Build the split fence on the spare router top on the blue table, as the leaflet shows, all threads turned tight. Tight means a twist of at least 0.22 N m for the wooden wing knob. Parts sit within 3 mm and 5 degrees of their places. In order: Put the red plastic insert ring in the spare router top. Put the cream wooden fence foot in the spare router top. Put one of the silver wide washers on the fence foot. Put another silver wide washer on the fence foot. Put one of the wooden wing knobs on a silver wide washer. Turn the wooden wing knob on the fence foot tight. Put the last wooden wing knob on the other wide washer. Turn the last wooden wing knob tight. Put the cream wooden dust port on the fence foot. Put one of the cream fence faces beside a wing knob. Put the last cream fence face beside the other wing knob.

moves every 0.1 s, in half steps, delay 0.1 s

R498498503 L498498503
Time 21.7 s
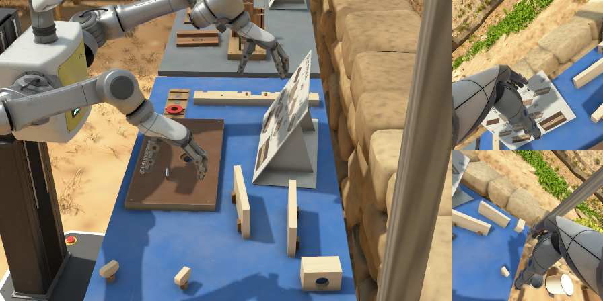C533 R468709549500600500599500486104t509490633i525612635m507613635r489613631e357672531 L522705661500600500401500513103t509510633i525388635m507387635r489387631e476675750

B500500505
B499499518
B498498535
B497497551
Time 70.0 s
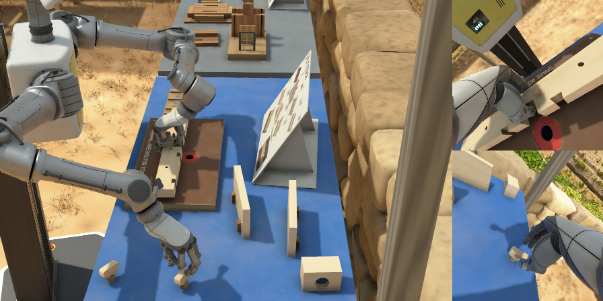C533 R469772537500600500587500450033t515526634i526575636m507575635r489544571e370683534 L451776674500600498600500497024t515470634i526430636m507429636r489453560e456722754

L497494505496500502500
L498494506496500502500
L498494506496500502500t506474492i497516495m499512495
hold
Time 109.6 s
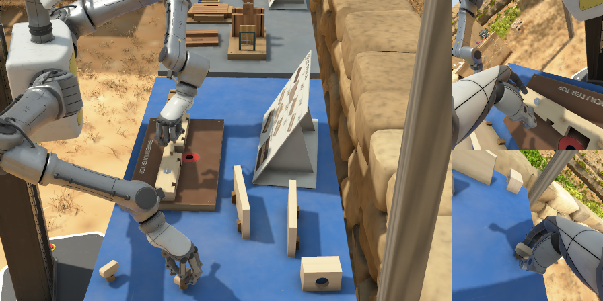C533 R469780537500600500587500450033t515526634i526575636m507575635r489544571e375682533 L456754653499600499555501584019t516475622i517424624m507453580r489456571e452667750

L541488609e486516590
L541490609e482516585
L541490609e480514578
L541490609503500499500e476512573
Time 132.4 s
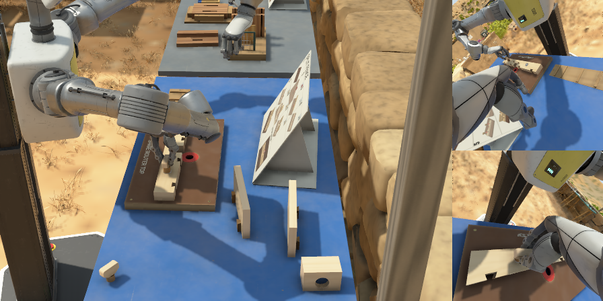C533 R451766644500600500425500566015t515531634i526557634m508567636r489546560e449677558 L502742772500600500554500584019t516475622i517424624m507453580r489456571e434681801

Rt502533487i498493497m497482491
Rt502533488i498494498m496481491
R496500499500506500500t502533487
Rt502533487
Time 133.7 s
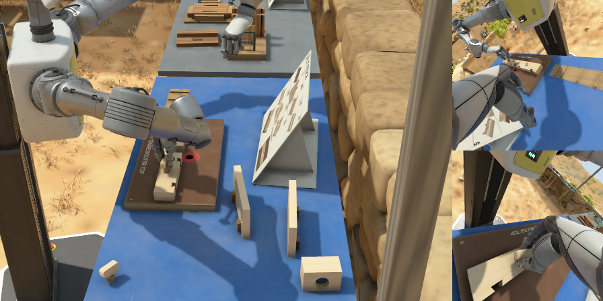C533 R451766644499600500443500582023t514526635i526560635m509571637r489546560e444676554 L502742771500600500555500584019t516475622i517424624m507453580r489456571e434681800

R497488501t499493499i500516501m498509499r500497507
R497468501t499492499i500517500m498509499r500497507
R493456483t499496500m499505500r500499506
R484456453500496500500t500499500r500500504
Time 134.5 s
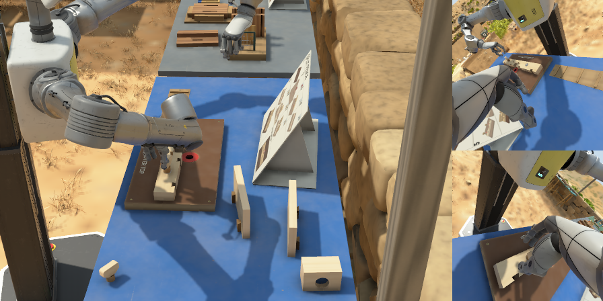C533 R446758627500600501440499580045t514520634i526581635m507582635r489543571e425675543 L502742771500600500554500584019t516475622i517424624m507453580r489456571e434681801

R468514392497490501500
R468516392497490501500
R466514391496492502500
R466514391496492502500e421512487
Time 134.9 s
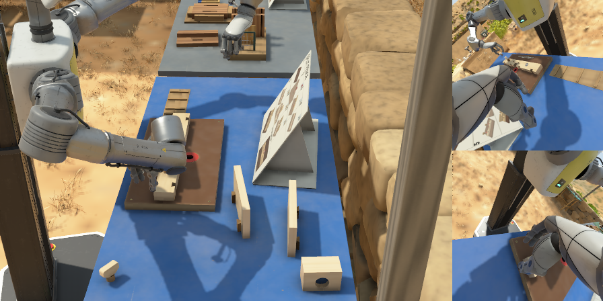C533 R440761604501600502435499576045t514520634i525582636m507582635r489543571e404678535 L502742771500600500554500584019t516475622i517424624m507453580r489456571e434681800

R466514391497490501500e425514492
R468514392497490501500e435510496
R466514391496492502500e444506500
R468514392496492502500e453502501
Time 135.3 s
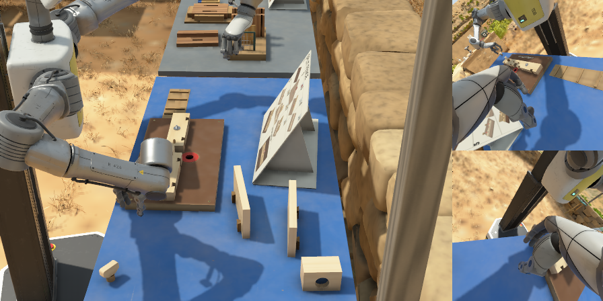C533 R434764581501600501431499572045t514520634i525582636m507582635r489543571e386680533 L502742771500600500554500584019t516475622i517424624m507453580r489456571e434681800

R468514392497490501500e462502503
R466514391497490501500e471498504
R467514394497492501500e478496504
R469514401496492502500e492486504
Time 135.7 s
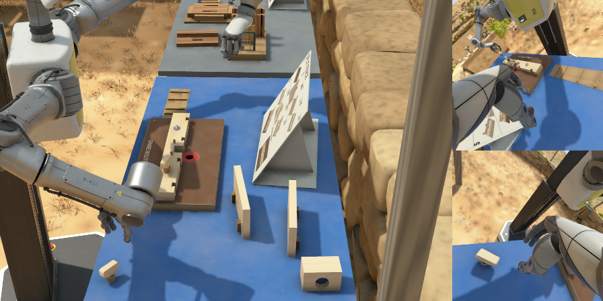C533 R427767558500600501427499568045t514520634i525582636m507582635r489543571e375681534 L502742771500600500554500584019t516475622i517424624m507453580r489456571e435681800

R475516420e505484503
R484520450497496501500
R492518477
R496508492497498501500
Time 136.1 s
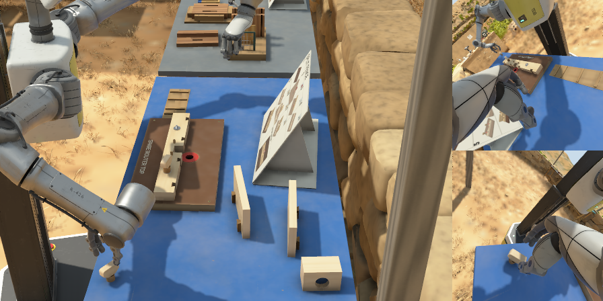C533 R423771544500600501424499565045t514520634i525582636m507582635r489543571e374679534 L502742771500600500554500584019t516475622i517424624m507453580r489456571e435681800

hold
hold
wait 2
R499498502
hold
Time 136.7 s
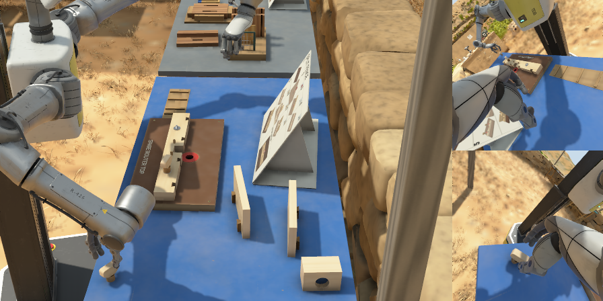C533 R423772543499600500424500565045t514520634i525582636m507582635r489543571e374679534 L502742771500600500554500584019t516475622i517424624m507453580r489456571e435681800

R498498503
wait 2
R499496502
R499498502t500501500i500497500m500498500
R499508502t501504501i500494500m500495500
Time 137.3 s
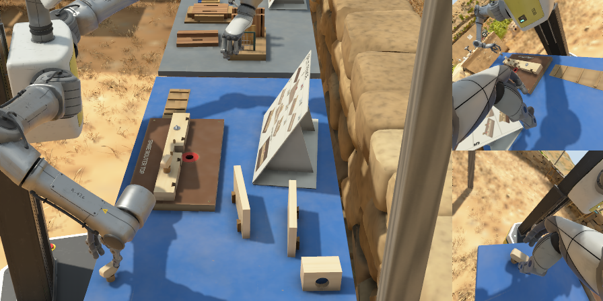C533 R423772544499600500424500565045t514520634i525582636m507582635r489543571e374679534 L502742771500600500554500584019t516475622i517424624m507453580r489456571e435681800

R499518502i500494500m500495500
R500524500t501504500m500496500e526492498
R502524501t500504499i500497499e530488499
R501522503t501508498i500496499m500496499r500500498e527490499
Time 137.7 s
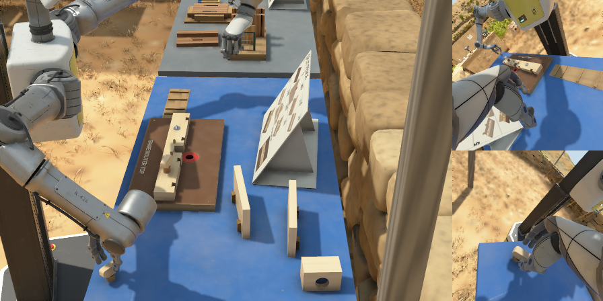C533 R424776543499600500424499565035t514524634i525576636m507576635r489543571e377678534 L502742771500600500554500584019t516475622i517424624m507453580r489456571e435681800

R499518502t500501500i501500500m500499500r501500500e524494500
R499510502r500500501
Ri500502500r500500501
R497498501
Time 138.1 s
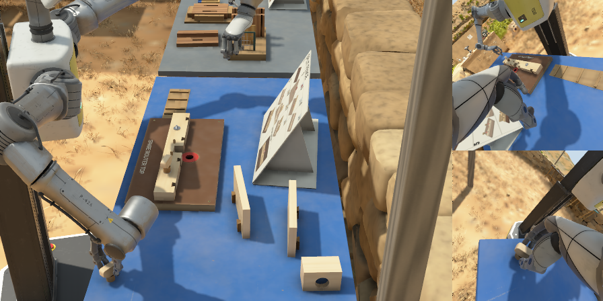C533 R424780544499600500424499565031t515527634i526575636m507575635r489543571e382677534 L502742771500600500554500584019t516475622i517424624m507453580r489456571e435681800

hold
Rt500502500i500499500m500498500
Rt501505500i500496500m500495500
Rt501505500m500495500
Rt501505500i500496500m500495500
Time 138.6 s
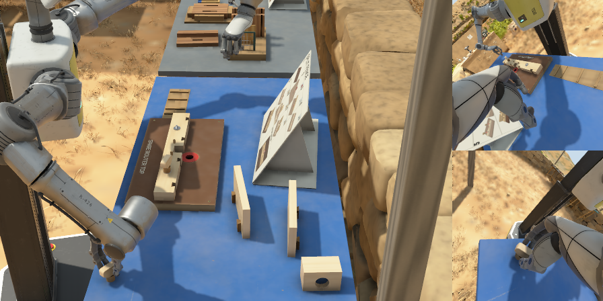C533 R424780544499600500424500565029t515528634i525574635m507573635r489543571e382677534 L502742771500600500554500584019t516475622i517424624m507453580r489456571e435681800

Rt501504500i500496500m500495500
Ri500496500m500495500
Rt501504500i500496500m500495500
Rt501504500i500496500m500494500
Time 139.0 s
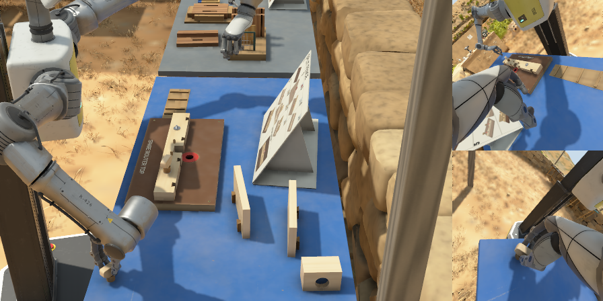C533 R424780544499600500424500565018t516533634i525568635m507567636r489543571e382677534 L502742771500600500554500584019t516475622i517424624m507453580r489456571e435681800

Rt500499500i500496500m500500499
Rt500504499i500499500m500497499
Rt501513496i499496498m499494497r500500498
Rt502521493i499494497m499490496r500500497
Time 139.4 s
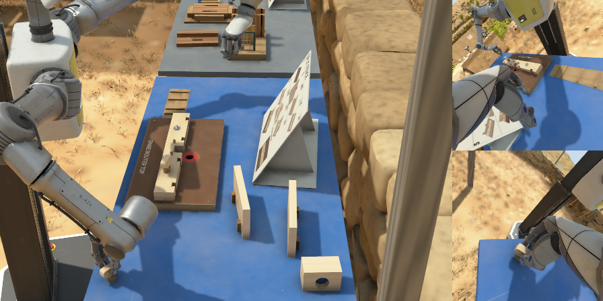C533 R424780544499600500424500565016t516533635i526565636m507565635r489543571e382677534 L502742771500600500554500584019t516475622i517424624m507453580r489456571e435681800

Rt502522492i498491497m499489495r500500497
Rt502521493r500500497
Rt502520493r500500497
Rt501519494i499490497r500500497
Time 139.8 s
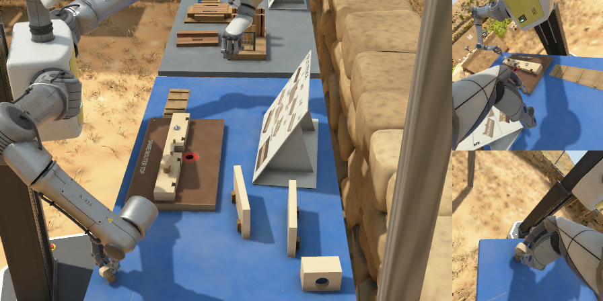C533 R424780544499600500424500565013t516536634i525566635m507564636r489543568e382677534 L502742771500600500555500584019t516475622i517424624m507453580r489456571e435681800

Rt501519493r500500497
R499494502t501520493r500501497
R498478503t501520493r500501497
R498460506500498500500t501520493r500501497
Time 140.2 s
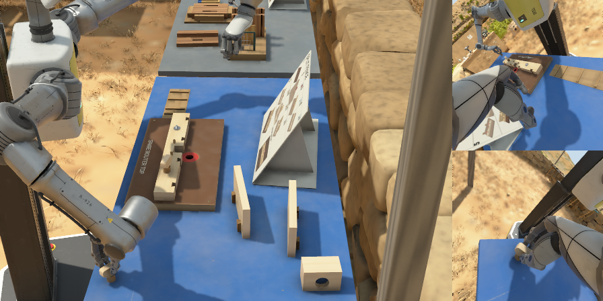C533 R424779544499600500424500565013t516536634i525566635m507564636r489544564e382677534 L502742771500600500554500584019t516475622i517424624m507453580r489456571e435681800

R503454527500488500500t501520493r500501498
R508458552500474500500t501520493
R512468567500466500500t501520493r500502499
R515476574500462500500t501520493
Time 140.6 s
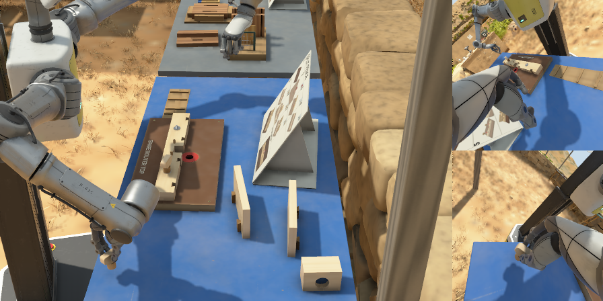C533 R425771549500600500418500558013t516536634i525566635m507564636r489545561e379675535 L502742771500600500554500584019t516475622i517424624m507453580r489456571e435681800

R514478575500462500500t501520493
R512478577502462501500t501520493e547510496
R512478577502462501500t501520493
R514478575502462501500t501520493
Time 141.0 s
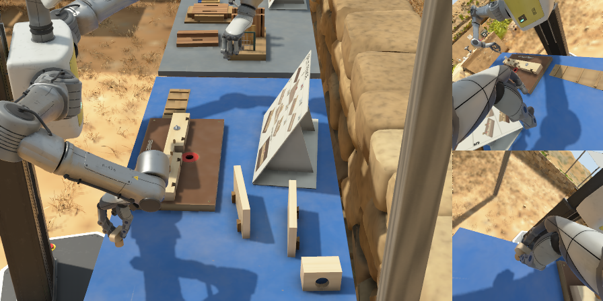C533 R428767564500600499406500533013t516536634i525566635m507564636r489547560e385676534 L502742771500600500555500584019t516475622i517424624m507453580r489456571e435681800

R514480575502462501500t501520493
R514480575500462500500t501520493
R514478575500462500500t501520493
R514478575502462501500t500519493
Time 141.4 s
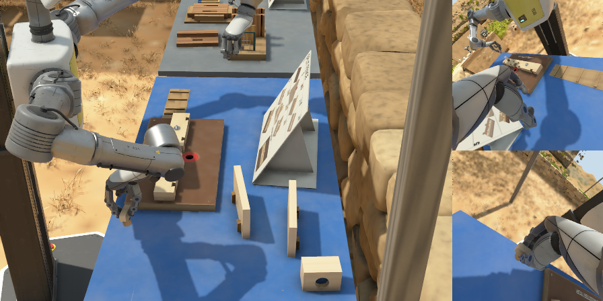C533 R431763580500600499400500505013t516536634i525566635m507564636r489547560e399677535 L502742771500600500555500584019t516475622i517424624m507453580r489456571e434681800

R511480576502462501500t500519493
R511480576502462501500t500519493
R514478575503462499500t500519493e606494544
R514478575503462499500t500519493e606492551
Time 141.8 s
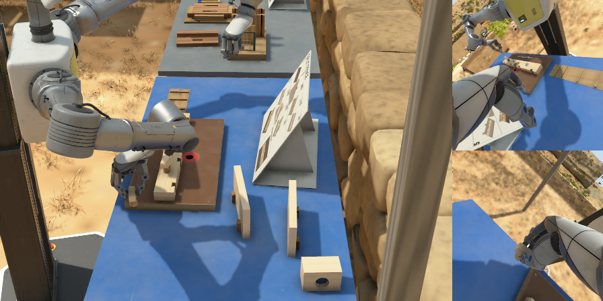C533 R434759596499600499403499477013t516536634i525566635m507564636r489547560e419678540 L502742771500600500555500584019t516475622i517424624m507453580r489456571e434681800

R514478575500462500500t500519493e609492561
R514480575500462500500t500519493
R514480575502462501500t500519493
R512480574503462499500t500519493
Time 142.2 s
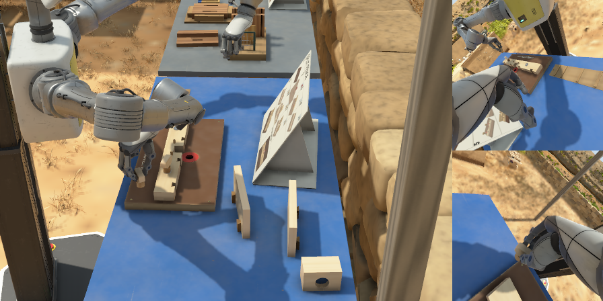C533 R437754611500600499413499451013t516536634i525566635m507564636r489547560e441676552 L502742772500600500554500584019t516475622i517424624m507453580r489456571e434681800

R512480574501462498500t500519493
R512478574500462500500t500519493
R512480574500462500500t500519494e571486598
R514480575503462499500t500519494e559484597
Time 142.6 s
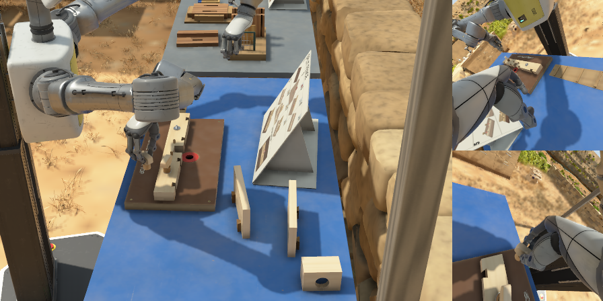C533 R440750627500600499430499429013t516536634i525566635m507564636r489547560e459674570 L502742772500600500555500584019t516475622i517424624m507453580r489456571e434681801

R514480575503462499500t500519493e551484599
R512480574500462500500t500520493
R512480574500462500500t500520493
R512480574502460501500t499519493
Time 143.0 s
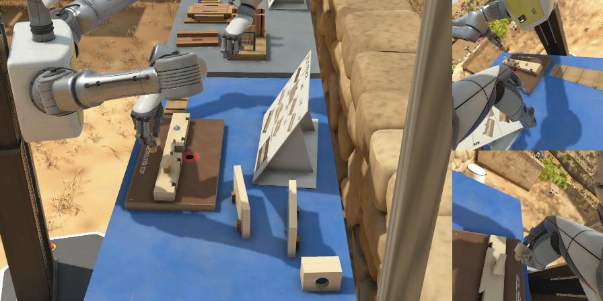C533 R443746643500600499453499412013t516536634i525565635m507564636r489547560e470671592 L502742772500600500555500584019t516475622i517424624m507453580r489456571e434681801

R513480572503462499500t499519493e516476589
R513480572501462498500t499519493e505456591
R511478571501462498500t499519493e495450591
R511478571501462498500t499519493e488450587
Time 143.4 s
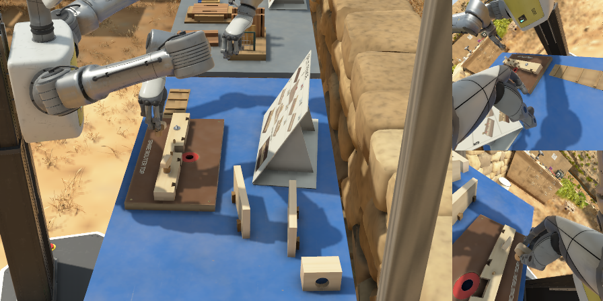C533 R446742659499600499479499402013t516536634i525565635m507564636r489547560e474665612 L502742772500600500555500584019t516475622i517424624m507453580r489456571e434681801

R513480572501462498500t499519493e483454583
R513480572501460498500t499519493e477452579
R513480572503460499500t499519493e478464570
R513478572503462499500t499519493e474464565
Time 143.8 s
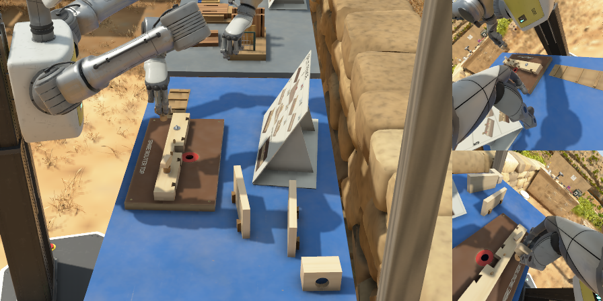C533 R449738674500600499508499400013t516536634i525565635m507564636r489547560e470655630 L502742772500600500554500584019t516475622i517424624m507453580r489456571e434681801

R514478571501462498500t499519493e472464561
R513480570501462498500t499519493e476476556
R514486571503462499500t499519493e485492550
R514496568503462499500t499519493
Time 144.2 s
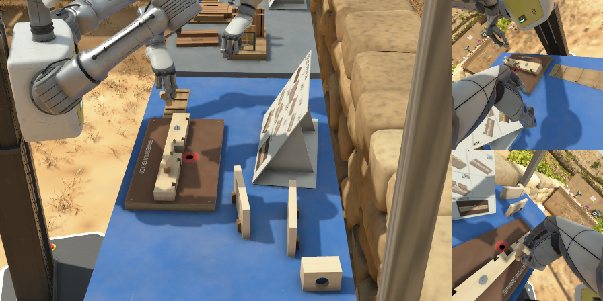C533 R452734690500600499535499406013t516536634i525565635m507564636r489547560e464648644 L502742772500600500555500584019t516475622i517424624m507453580r489456571e434681801

R512520560501466498500t499519493
R509542547501474498500t499519493
R506558531503482499500t498519493
R503562514503490499500t498519494
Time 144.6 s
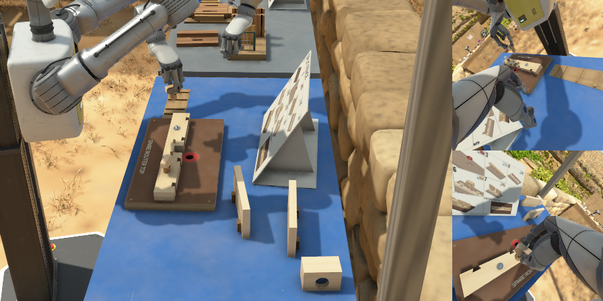C533 R455738703500600498556499417013t516536634i525565635m507564636r489547560e463650654 L502742772500600500555500584019t516475622i517424624m507453580r489456571e434681801

R501560503t498519494
R498556499t498519493
R498554499t498519493
R498552499t498519493
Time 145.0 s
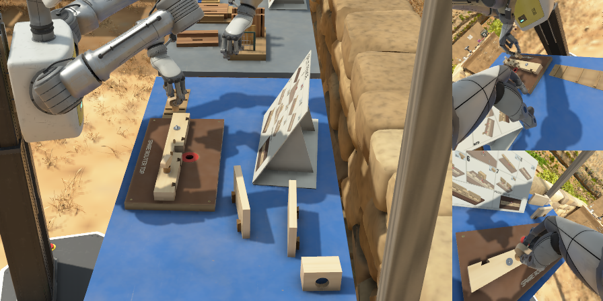C533 R455751706500600499560499420013t516536634i525565635m507564635r489547560e466658660 L502742772500600500555500584019t516475622i517424624m507453580r489456571e434681801

R498546496t498519493
R498536496t498519493
R498520496t498519493
Rt498519493
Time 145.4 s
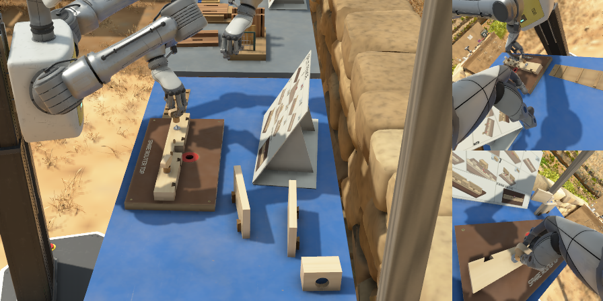C533 R455761706500600499560499420013t516536634i525565635m507564635r489547560e468665663 L502742772500600500554500584019t516475622i517424624m507453580r489456571e434681801

Rt498519493
R498498499t498519493
Rt498519493
R498502499499500497500t498519494
R498506496496500495500t498519494
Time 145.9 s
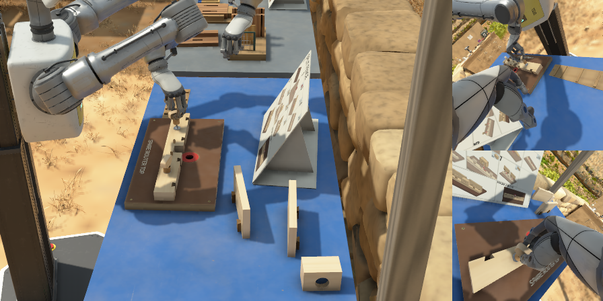C533 R455762706500600499560500420013t516536634i525565635m507564635r489547560e468666663 L502742772500600500554500584019t516475622i517424624m507453580r489456571e434681801

R498508496t498519494
R497510498497500498500t498519493
R498510499t498519493
R498508499500502500500t497519493
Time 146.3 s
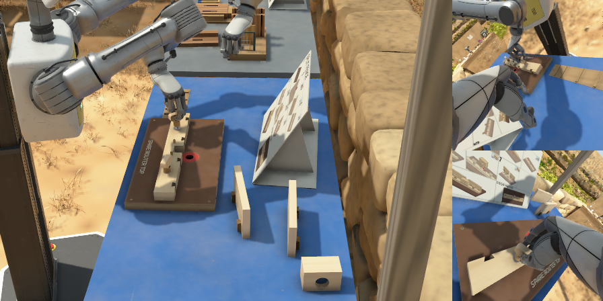C533 R455764706503600497560496420013t516536634i525565635m507564635r489547560e467667666 L502742772500600500554500584019t516475622i517424624m507453580r489456571e434681801

R497504498502516501500t497519493
R498500499501530498500t497519494i499490496e503510502
R498500499500538500500t497518494
R498500499500540500500t497519494
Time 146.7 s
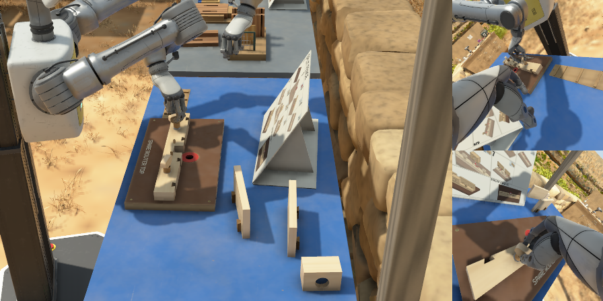C533 R455765706503600497551496414012t516536634i526565635m507564636r489547560e467668666 L502742772500600500555500584019t516475622i517424624m507453580r489456571e434681801

R498500499500540500500t497519494
R498500499500540500500t497519494
R498500499500540500500t497519494
R497500498502536501500t497519494
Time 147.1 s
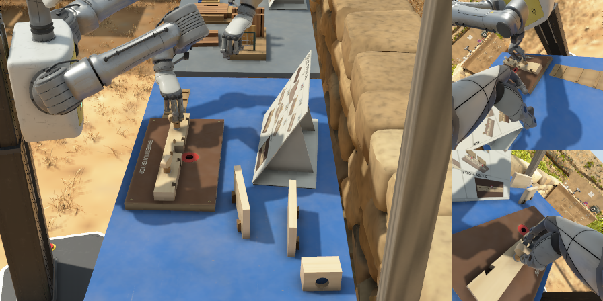C533 R455765706502600496524496403012t516536634i526565635m507564636r489547560e469672666 L502742772500600500555500584019t516475622i517424624m507453580r489456571e434681801

R497500498502524501500t497519493
Rt497519493
Rt497519493
Rt497519494
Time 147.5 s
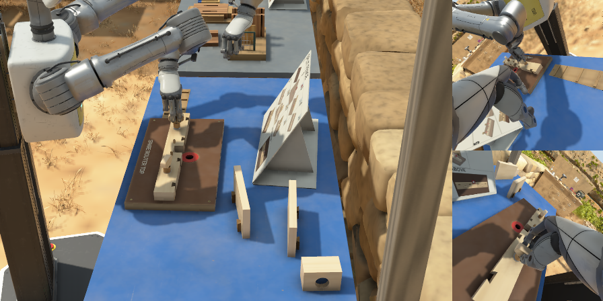C533 R455765706500600496507496400012t516536634i526565635m507564636r489547560e470674665 L502742772500600500554500584019t516475622i517424624m507453580r489456571e434681801

Rt497514496i498493498m500492497
Rt499505499i499498499m500497499
R498498499t500499500i500501500m500501500
hold
Rt500499500i500501500m500501500
R502500501
R505500503t500497500i500503500m500503500
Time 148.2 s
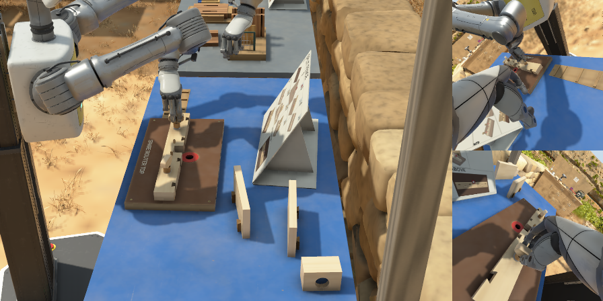C533 R455765706500600496507496400017t516534634i526567635m507567636r489547560e470674665 L502742772500600500554500584019t516475622i517424624m507453580r489456571e434681801

R504500501503500499500t499494500i500507500m499508499r500499503
R502500497t498490500i500512500m499512499r500499506
R507498493503500499500t498489500i500513500m500513499
R515498489t498488500i500511500m500511500r500499506
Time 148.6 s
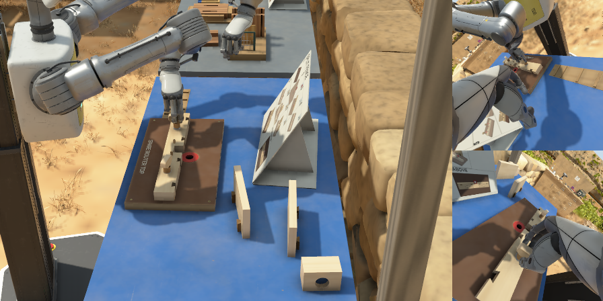C533 R456765706500600497507497400034t515527634i526577635m506577635r489546564e470674664 L502742772500600500554500584019t516475622i517424624m507453580r489456571e434681801

R523498482503500499500t498491500i500508500m500508500r500498505
R525500471i500503500m500504500r500498504
R519500459502498501500
R509500452502498501500r500500501
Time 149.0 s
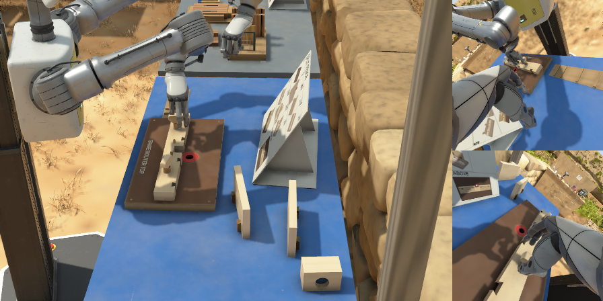C533 R461765702500600499507499400054t513516634i526586635m507586635r489544570e472673659 L502742772500600500554500584019t516475622i517424624m507453580r489456571e434681801

R494498449r500500501e506486463
R480498452500498500500
R462498467
R453498484t501503499
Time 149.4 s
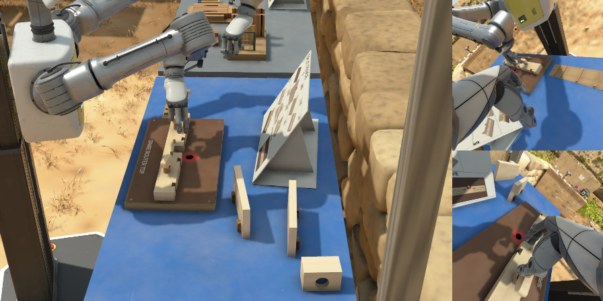C533 R460765693500600500508500400055t513515634i526586635m507586635r489544571e474671651 L502742772500600500554500584019t516475622i517424624m507453580r489456571e434681801

R452498506500498500500
R458498525t500498500
R474500538t499496500
R492500543499498502500t499495501
